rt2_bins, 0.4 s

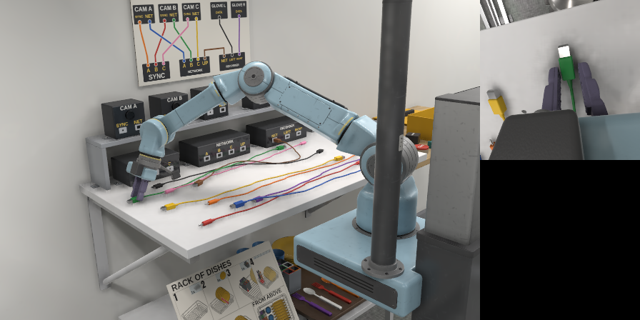R 620 398 878, -2 42 -91, 100 2 -1, 22. Base. Camera -605 1013 1401, 74 -60 -30, -64 -77 -4

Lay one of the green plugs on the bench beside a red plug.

0 128 128 126 128 128 128 255 128 128 128
